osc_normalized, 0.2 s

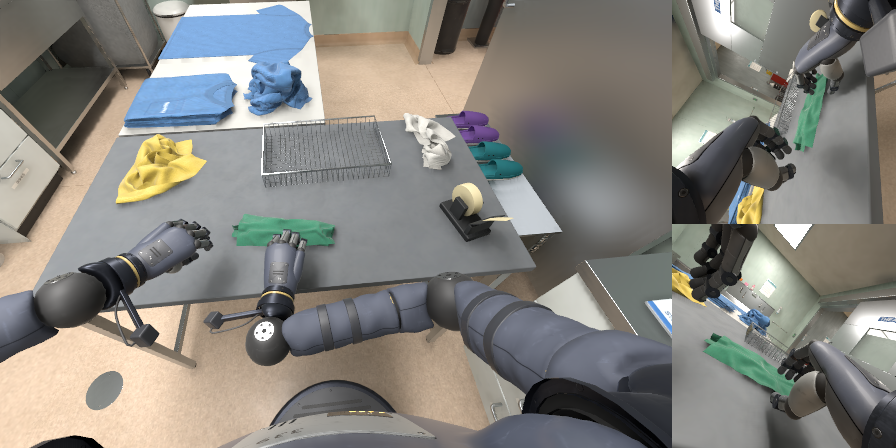R 455 76 884, 66 -9 -74, 74 -10 67, 28, tips 15 25 124, 21 69 125, 4 68 125, -13 69 122, -28 71 109. L 448 246 927, 52 -1 -86, -55 76 -34, 14, tips 15 -32 124, 21 -62 126, 4 -61 125, -12 -62 122, -27 -64 109. Base. Head -6 54. Camera 123 -7 1439, 58 -6 -81, -10 -99 0

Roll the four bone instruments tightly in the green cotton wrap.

[0.024, -0.014, -0.015, -0.003, -0.024, 0.012, 0.42, 0.000, 0.000, 0.000, 0.000, 0.000, 0.000, 0.000, 0.000, 0.000, 0.000, 0.000, 0.000, 0.000, 0.000, 0.000, 0.000, 0.000, 0.000, 0.000, 0.000, 0.000, 0.70, 0.000, 0.000, 0.000, 0.000, 0.000, 0.000, 0.000, 0.000, 0.000, 0.000, 0.000, 0.000, 0.000, 0.000, 0.000, 0.000, 0.000, 0.000, 0.000, 0.000]
